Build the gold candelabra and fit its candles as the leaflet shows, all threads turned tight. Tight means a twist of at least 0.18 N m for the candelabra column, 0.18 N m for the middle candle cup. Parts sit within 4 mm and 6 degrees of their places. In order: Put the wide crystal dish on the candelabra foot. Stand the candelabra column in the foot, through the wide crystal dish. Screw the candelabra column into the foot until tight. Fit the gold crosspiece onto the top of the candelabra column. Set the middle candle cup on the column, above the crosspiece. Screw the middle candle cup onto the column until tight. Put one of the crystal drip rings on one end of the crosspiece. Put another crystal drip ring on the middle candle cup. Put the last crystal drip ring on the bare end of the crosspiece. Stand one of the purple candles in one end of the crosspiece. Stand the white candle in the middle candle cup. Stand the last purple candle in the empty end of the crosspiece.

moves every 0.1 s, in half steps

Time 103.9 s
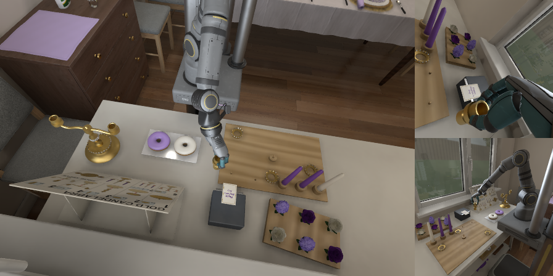C559 R516659326500600500543500410022t513520605i518555606m503556605e511564410

R382464486500490500500
R382466488500490500500
R381466493501490501500
R381466498501490501500
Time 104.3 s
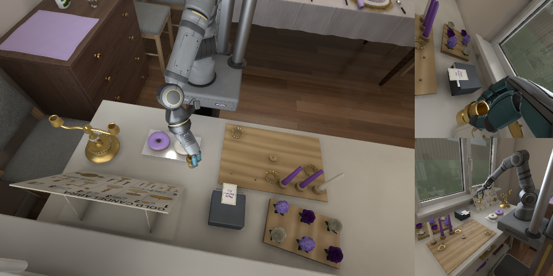C559 R494653324500600500549500413022t513520605i518555606m503556605e506564407

R380466503500490500500
R383464508500492500500e481512471
R383462511500492500500
R386462517500492500500
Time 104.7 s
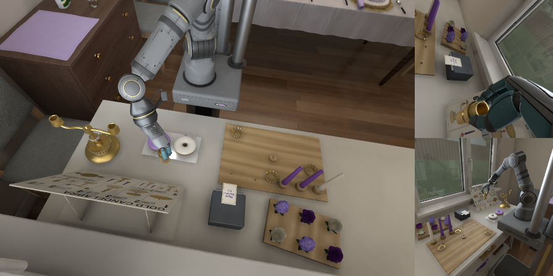C559 R472646326500600500554500416022t513520605i518555606m503556605e502566402

R385462521500494500500
R386464528500494500500
R388464532
R387466536500496500500
